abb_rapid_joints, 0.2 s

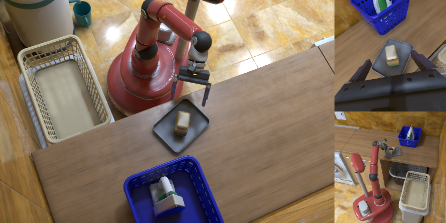R joints -56 -3 -1 68 -33 76 -141, 411 293 1043, 76 15 -63, 20 -98 1, 110. Torso joints 187. Camera 1032 299 2496, -35 -4 -94, -36 93 10
MoveAbsJ [-55.5,-2.9,-0.7,67.6,-33.2,76.3,-140.8], vmax, fine, tool0;
g_MoveTo 110.0;
Set_torso [187.2];

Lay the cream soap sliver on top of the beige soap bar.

MoveAbsJ [-55.8,-3.6,-0.3,68.2,-34.0,75.9,-140.4], vmax, fine, tool0;
